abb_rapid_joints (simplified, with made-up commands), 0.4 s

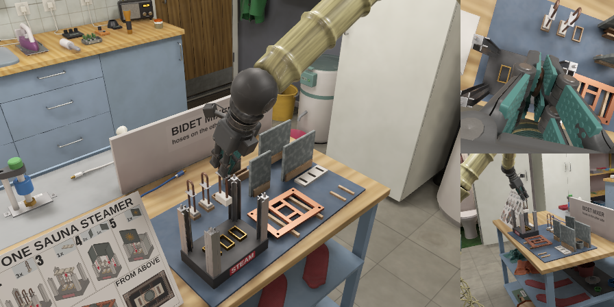R joints 135 7 54 106 103 57 94, 711 115 282, 42 -6 -91, -13 -99 1, 5. Torso joints 521. Camera 221 668 788, 54 -64 -54, -77 -64 -2
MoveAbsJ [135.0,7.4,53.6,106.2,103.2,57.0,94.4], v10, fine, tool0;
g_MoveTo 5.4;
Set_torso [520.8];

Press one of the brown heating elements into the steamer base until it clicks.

MoveAbsJ [131.6,3.3,50.6,108.3,97.5,52.4,102.4], v300, fine, tool0;
g_MoveTo 0.0;
